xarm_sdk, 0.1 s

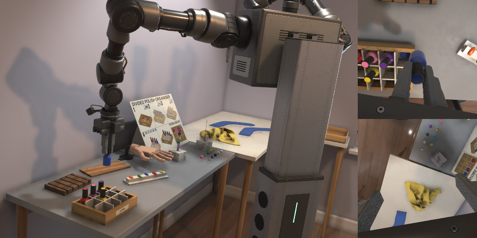R 515 -82 507, 0 0 -100, 26 97 0, 110. L 132 639 175, 1 0 -100, 53 -85 0, 17. Base. Camera -1186 908 628, 90 -37 -23, -35 -93 10
right.set_servo_cartesian([515.4, -81.9, 507.5, 179.8, -0.2, 165.1])
right.set_gripper_position(850)
left.set_servo_cartesian([131.7, 638.9, 175.3, 179.8, -0.2, 32.1])
left.set_gripper_position(134)
base.move(0.0, 0.0, 0.0)

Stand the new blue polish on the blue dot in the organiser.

right.set_servo_cartesian([515.7, -82.0, 507.0, 179.8, -0.2, 165.1])
left.set_servo_cartesian([89.8, 639.5, 164.7, 179.8, -0.3, 37.1])
left.set_gripper_position(0)
